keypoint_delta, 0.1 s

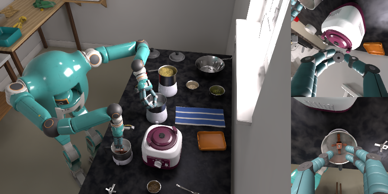R -195 1114 841, 0 100 -2, -6 -2 -100, 27, tips 0 -23 145, 12 22 147, -12 22 147. L -24 1001 992, 30 58 -76, 70 41 59, 18, tips 0 18 144, 12 -17 146, -12 -17 146. Base. Camera 1244, -4 69 73, 100 6 0

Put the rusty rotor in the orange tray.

R499523500499500494499500505t500503499i500498500m500497499 L500500500489494491510506508t500482492i500516494m500515494 B500500500
